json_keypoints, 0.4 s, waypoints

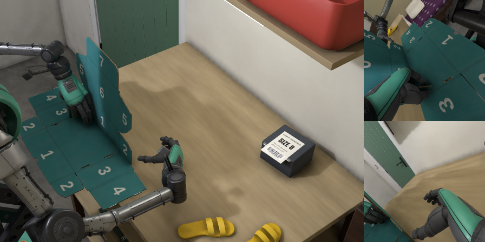R 479 -215 857, -22 90 -38, 97 23 -1, 84, tips 15 -3 125, 21 96 126, 4 96 125, -12 97 121, -28 97 106. L 374 111 830, 11 23 -97, -2 97 23, 22, tips 18 -45 123, 20 -58 123, 4 -106 125, -12 -107 122, -28 -103 103. Base. Camera -81 -1133 1978, 43 59 -68, 81 -58 0
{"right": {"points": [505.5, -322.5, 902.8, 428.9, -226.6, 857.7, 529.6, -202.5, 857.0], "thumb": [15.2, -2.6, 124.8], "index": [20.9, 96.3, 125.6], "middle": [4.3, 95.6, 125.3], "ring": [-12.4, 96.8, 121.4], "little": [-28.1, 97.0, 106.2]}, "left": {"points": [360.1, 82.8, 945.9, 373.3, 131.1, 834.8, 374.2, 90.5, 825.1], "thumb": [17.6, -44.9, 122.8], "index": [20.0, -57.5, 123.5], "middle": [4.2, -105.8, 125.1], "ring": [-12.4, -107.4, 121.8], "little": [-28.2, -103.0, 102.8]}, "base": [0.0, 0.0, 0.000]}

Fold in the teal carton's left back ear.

{"right": {"points": [506.0, -322.7, 902.7, 429.4, -226.8, 857.7, 530.0, -202.7, 856.9], "thumb": [15.4, -2.5, 125.0], "index": [20.9, 95.5, 125.0], "middle": [4.4, 95.8, 125.3], "ring": [-12.5, 96.7, 121.4]}, "left": {"points": [360.9, 82.4, 935.4, 373.9, 124.8, 823.0, 374.5, 97.0, 816.2], "thumb": [15.5, -48.8, 120.1], "index": [19.6, -41.3, 115.7], "middle": [4.1, -107.4, 125.9], "little": [-28.3, -104.5, 101.6]}, "base": [-0.1, 0.0, 0.000]}
